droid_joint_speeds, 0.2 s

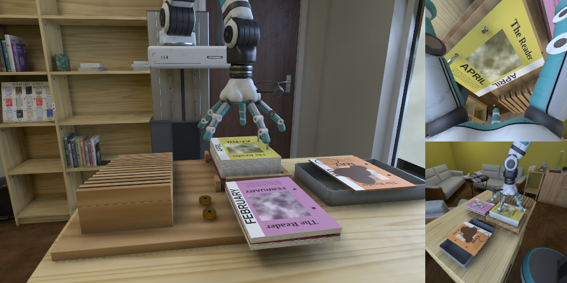R joints -20 41 112 -1 26 109, 513 160 127, 1 -1 -100, 3 -100 1, 158, tips 0 -117 127, 112 -36 129, 69 94 130, -70 96 128, -111 -36 129. Torso joints 866. Base. Camera 1215 17 303, -96 10 -26, 10 99 -1

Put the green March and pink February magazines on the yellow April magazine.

[0.11, 0.24, -0.73, -0.04, 0.52, -0.09, 0.00, 0.000, 0.000, 0.000, 0.000, 0.000, 0.000, 0.000, 0.000, 0.000, 0.000, 0.000, 0.000, 0.000, 0.000, 0.000, -0.001, 0.000, 0.000, 0.00]
